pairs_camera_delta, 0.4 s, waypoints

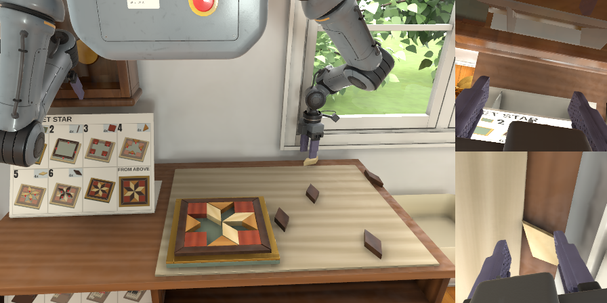R 302 1 1259, 0 91 42, -32 -40 86, 52. L -495 -174 1012, -3 51 86, 100 -2 4, 94. Base. Camera 595, 0 -91 -42

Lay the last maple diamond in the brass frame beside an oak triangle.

R: position x=+19 y=+15 z=+29 rotation rx=+0.7 ry=-3.2 rz=-1.5 | L: position x=+0 y=+0 z=+0 | base forward=+0 left=+0 turn_left=+0.0
